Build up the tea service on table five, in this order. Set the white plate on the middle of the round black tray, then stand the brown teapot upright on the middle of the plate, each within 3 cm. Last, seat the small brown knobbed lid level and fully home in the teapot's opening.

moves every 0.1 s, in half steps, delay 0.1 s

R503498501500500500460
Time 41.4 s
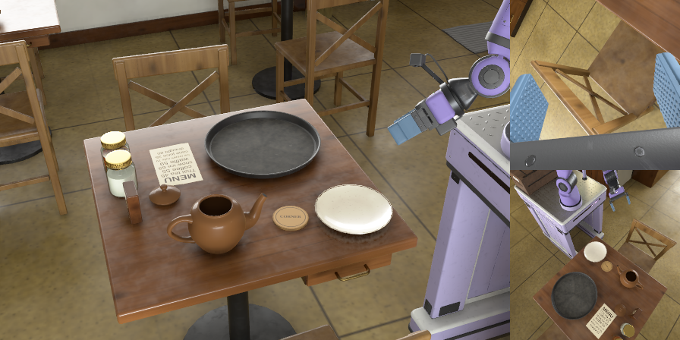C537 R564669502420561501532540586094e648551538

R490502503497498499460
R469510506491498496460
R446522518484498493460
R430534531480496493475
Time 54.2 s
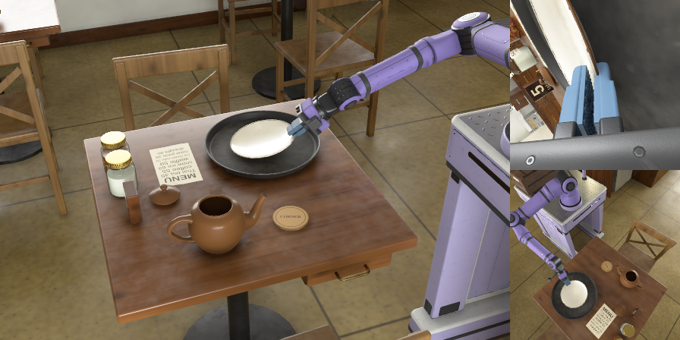C537 R519757637422562495562578503005e654693666

R503520498e490504499
Re491494501
R503500498501500497500
hold
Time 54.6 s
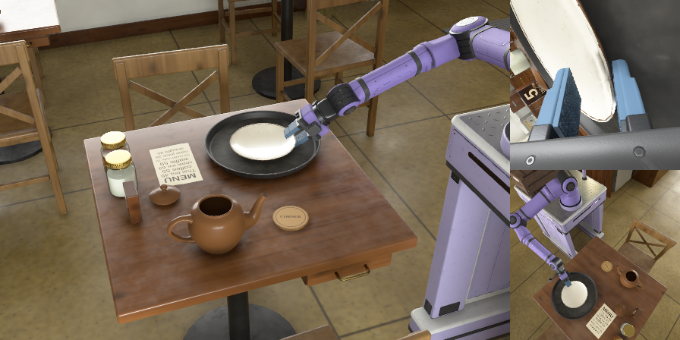C537 R519760637423564495564577504031e653694666

hold
R523486500
R542470501
R541446499
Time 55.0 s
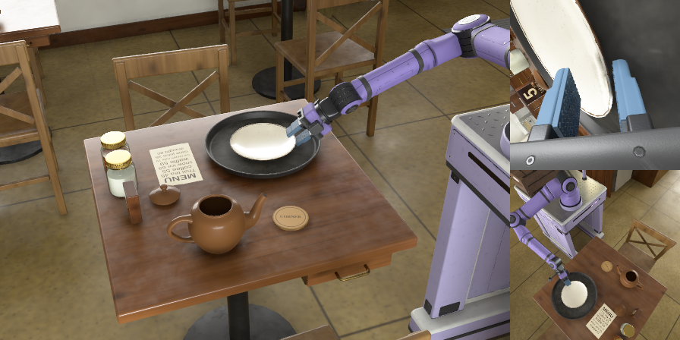C537 R525756637423564495564577504031e657691667

R526432489503496501500e523448512
R501438462512486500500e488448507
R473452434521476500500e448456502
R460464419523472500500e427462498
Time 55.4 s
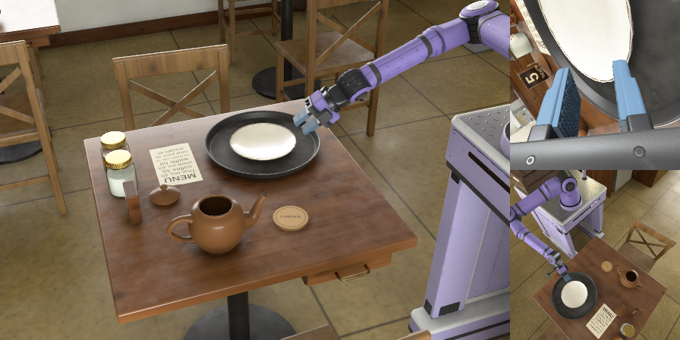C537 R524745629424564493563576517031e655681668

R459472418524472502500
R458474416526470501500
R459476418526470501491
R460476419524472502500
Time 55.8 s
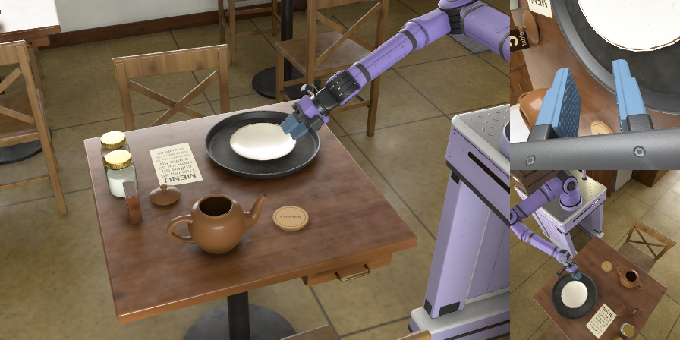C537 R513739609426566489554569547022e637672666

R460476419524472502500
R459476418524472502500
R460478419524472502500e414456464
R460478419524472502500e416454459
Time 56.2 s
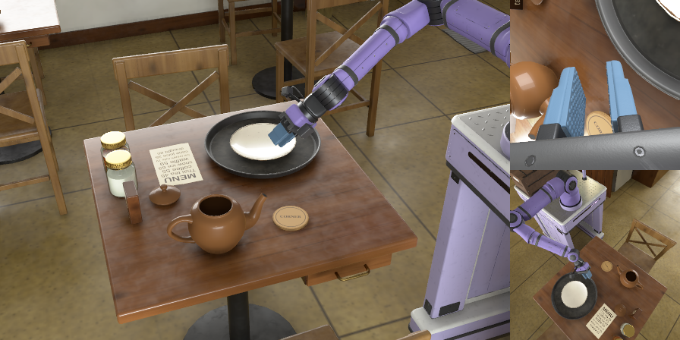C537 R505735594427567486543561567022e618662660

R462478418526470501500e414448453
R461480417526470501500e415444445
R460482419524472502500
R460482419524472502500
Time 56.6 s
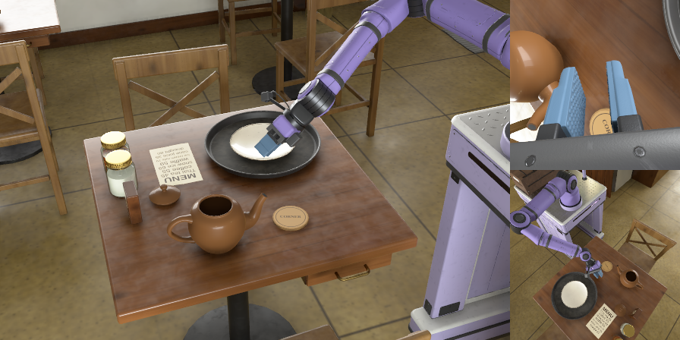C537 R495731574430570483523544587022e599650648

R460480419524472502500
R462482418526472501500
R461484421526472501500e430448416
R461484421524472502500e436454414
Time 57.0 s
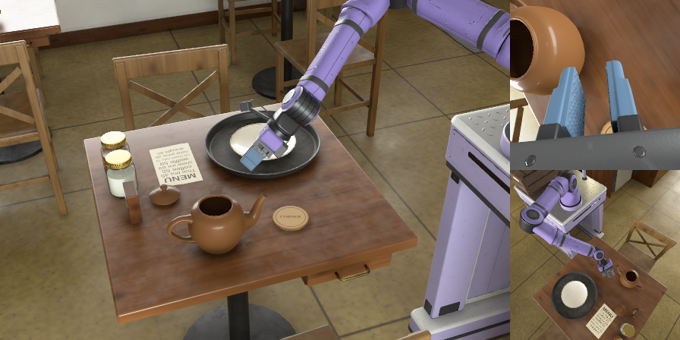C537 R486729559433572482505528596022e583638631

R462484418524472502500e441452407
R461486417526472501500e443452399
R460488419523472500500e447458394
R458496425522474501500e451470396
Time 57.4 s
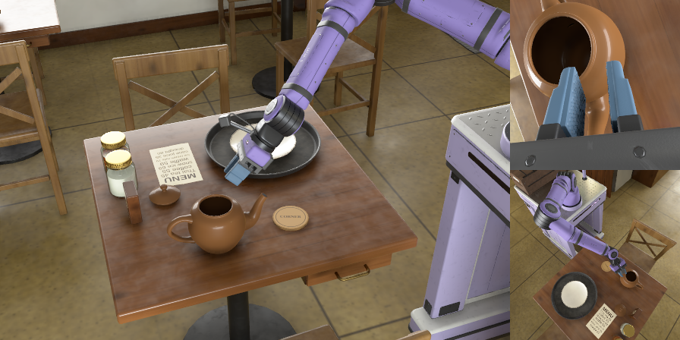C537 R476727539437575481481509598022e570628609

R457506430522476501500e456486401
R463520452514486501500
R471526475505494501500
R487518494
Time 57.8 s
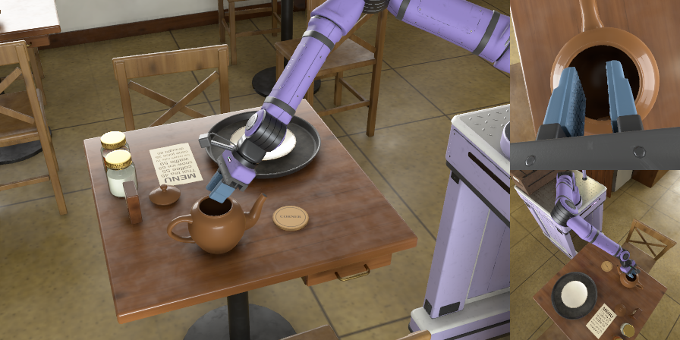C537 R468732530438577482472500596022e563629594

R499506498
hold
R502496499
R502496499
hold
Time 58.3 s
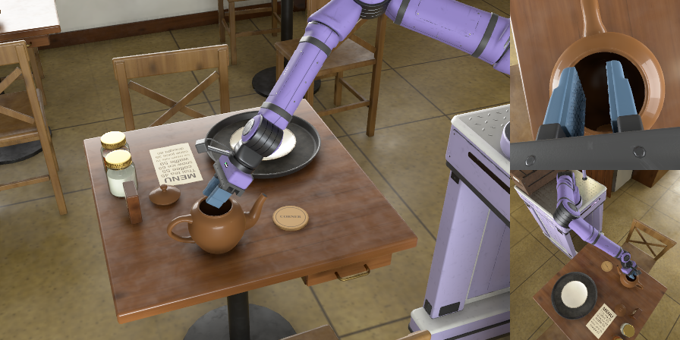C537 R468732530438576482472500596022e562630593

hold
R503498501
R504496502
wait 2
R502498499
